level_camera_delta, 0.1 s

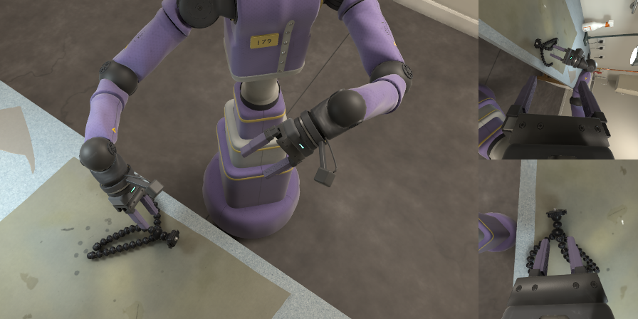R -182 841 307, 41 83 -39, -36 -24 -90, 29. L 45 675 352, -81 51 -30, -57 -81 15, 68. Camera 1838, 1 88 47, 100 -1 0

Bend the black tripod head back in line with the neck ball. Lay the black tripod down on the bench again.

R474471513500500500500 L500500500500500500500
